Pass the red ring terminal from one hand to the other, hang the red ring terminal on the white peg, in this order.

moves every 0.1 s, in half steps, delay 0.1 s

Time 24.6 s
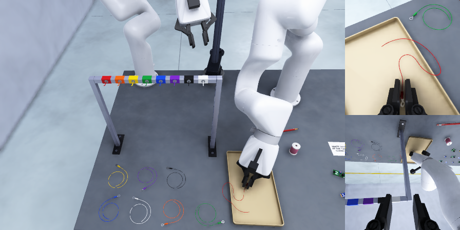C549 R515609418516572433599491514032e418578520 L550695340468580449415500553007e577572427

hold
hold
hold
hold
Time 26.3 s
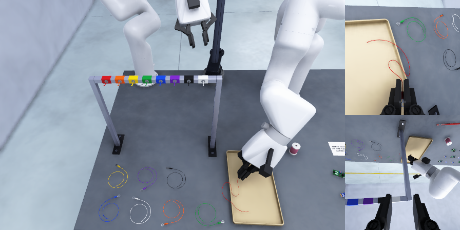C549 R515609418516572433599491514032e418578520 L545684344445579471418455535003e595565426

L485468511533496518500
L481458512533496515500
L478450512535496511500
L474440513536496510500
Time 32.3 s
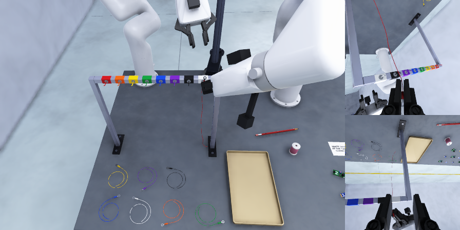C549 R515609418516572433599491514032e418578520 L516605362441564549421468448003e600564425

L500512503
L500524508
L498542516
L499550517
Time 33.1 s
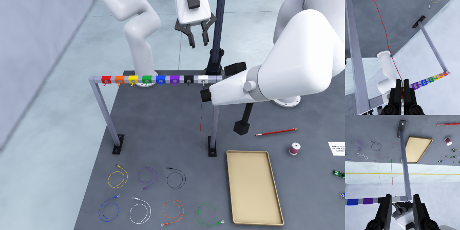C549 R515609418516572433599491514032e418578520 L516617366441564549421468448003e602563428

L500506508
L501504507
L500502506
hold
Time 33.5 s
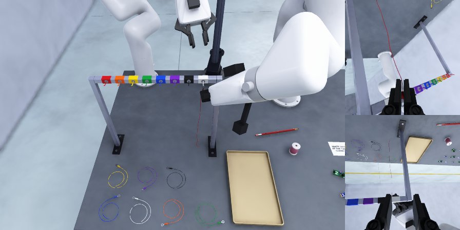C549 R515609418516572433599491514032e418578520 L516619368441564549421468448003e603562429

hold
hold
hold
hold
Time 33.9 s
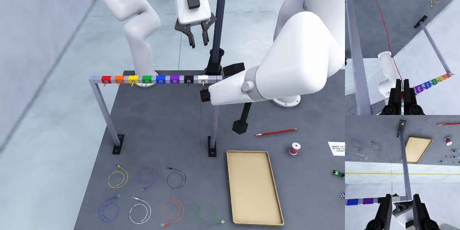C549 R515609418516572433599491514032e418578520 L516619368441564549421468448003e603562429

hold
hold
hold
hold
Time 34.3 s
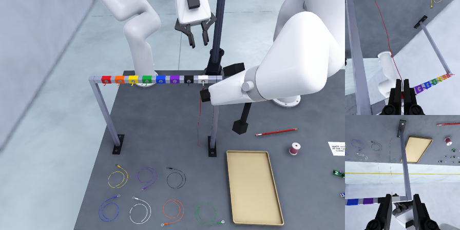C549 R515609418516572433599491514032e418578520 L516619368441564549421468448003e603562429

hold
hold
hold
hold
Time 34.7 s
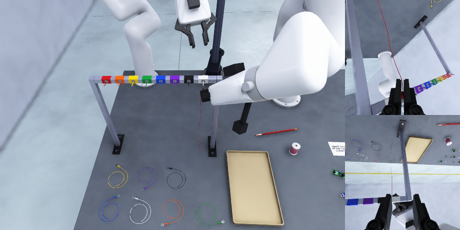C549 R515609418516572433599491514032e418578520 L516619368441564549421468448003e603562429

hold
hold
hold
hold
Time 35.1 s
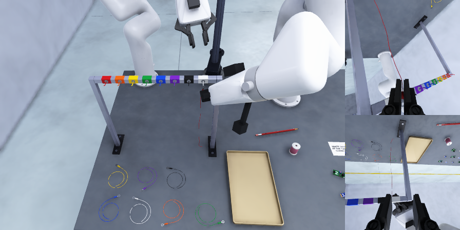C549 R515609418516572433599491514032e418578520 L516619368441564549421468448003e603562429

hold
hold
hold
hold
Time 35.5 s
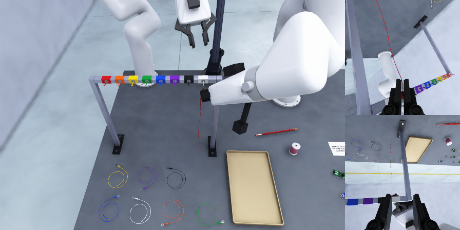C549 R515609418516572433599491514032e418578520 L516619368441564549421468448003e603562429

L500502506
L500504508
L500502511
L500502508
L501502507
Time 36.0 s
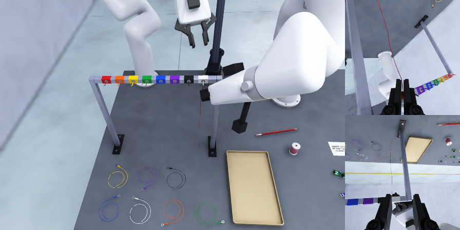C549 R515609418516572433599491514032e418578520 L516619369441564550421468448003e604562430

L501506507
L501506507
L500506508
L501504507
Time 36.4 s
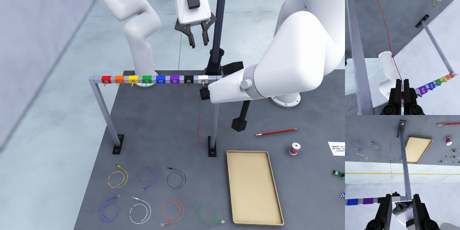C549 R515609418516572433599491514032e418578520 L516620371442564549421468448003e605562431

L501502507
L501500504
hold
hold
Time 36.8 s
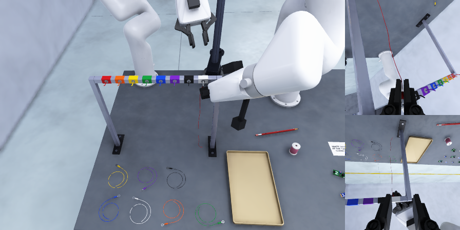C549 R515609418516572433599491514032e418578520 L516620373441564549421468448003e606561432

hold
hold
hold
hold
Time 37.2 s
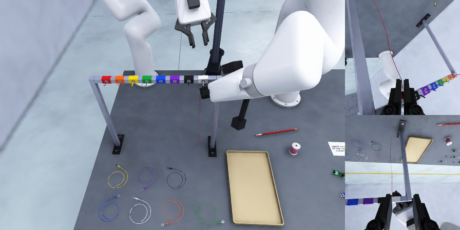C549 R515609418516572433599491514032e418578520 L516620373441564549421468448003e606561432

hold
hold
hold
L500500500500500500510
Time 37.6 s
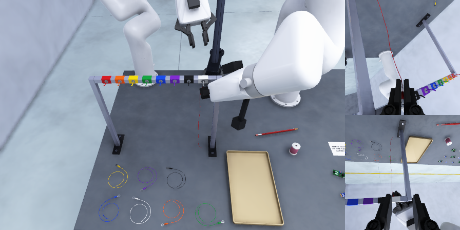C549 R515609418516572433599491514032e418578520 L516620373441564549421468448003e606561432

L500500500500500500508
hold
hold
hold
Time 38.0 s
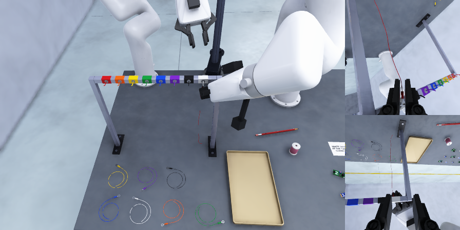C549 R515609418516572433599491514032e418578520 L516620372441564549421468448011e606561432

hold
L501500499
L509496492
L519492479500500500536
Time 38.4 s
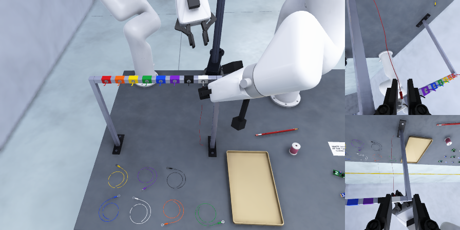C549 R515609418516572433599491514032e418578520 L516620373441564549421468448014e606561432

L532486461
L541484448
L549478438
L553478437e476512465
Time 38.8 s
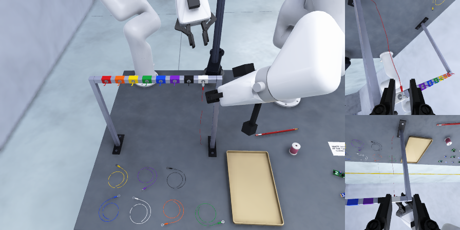C549 R515609418516572433599491514032e418578520 L522618365441564549421468448026e604562429

L549480444
L535486456
L516492476
hold
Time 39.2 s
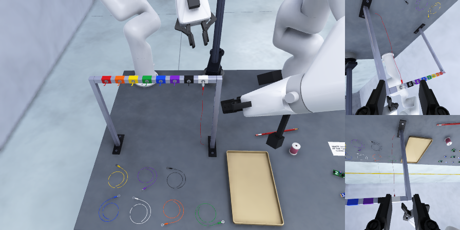C549 R515609418516572433599491514032e418578520 L532614353441564549421468448050e600565422

L500500500
hold
hold
hold
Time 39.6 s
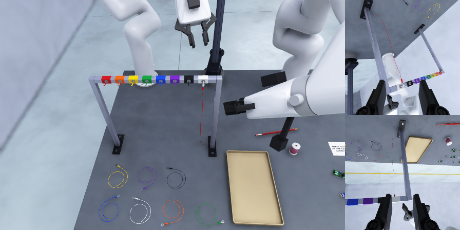C549 R515609418516572433599491514032e418578520 L533613352441564549421468448050e600565421

hold
hold
hold
hold
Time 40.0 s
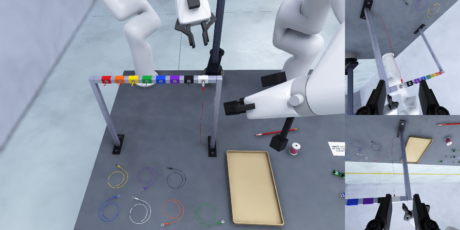C549 R515609418516572433599491514032e418578520 L533613352441564550421468448050e600565421

hold
hold
hold
hold
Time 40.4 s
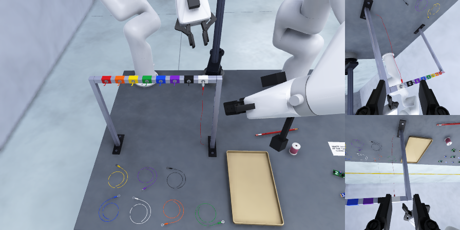C549 R515609418516572433599491514032e418578520 L533613352441564550421468448050e600565421

done
